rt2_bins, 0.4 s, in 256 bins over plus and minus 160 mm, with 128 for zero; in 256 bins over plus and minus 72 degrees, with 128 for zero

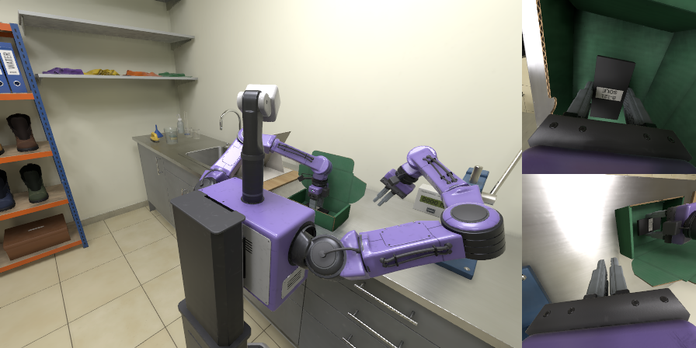R 505 -225 163, 0 47 -88, -1 88 47, 10. L 487 22 34, 1 1 -100, 100 1 1, 53. Base. Camera -376 -427 579, 68 63 -37, 68 -73 2

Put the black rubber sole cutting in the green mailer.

0 128 128 128 128 128 128 228 128 128 124 128 129 127 79 128 128 128
